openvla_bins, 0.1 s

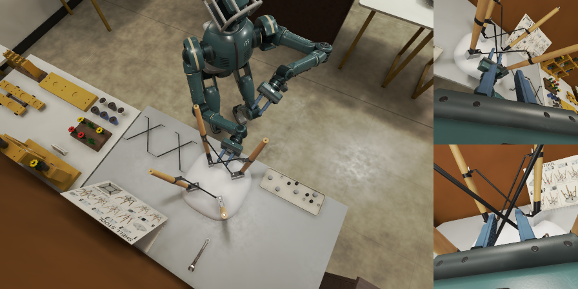R 30 87 1191, -50 75 -43, -87 -43 25, 34. L 188 -161 1097, -59 80 9, -80 -57 -19, 34. Base. Camera 2003, -6 -40 -91

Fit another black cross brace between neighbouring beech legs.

134 119 133 128 128 128 79 128 128 128 128 128 128 79 128 128 128
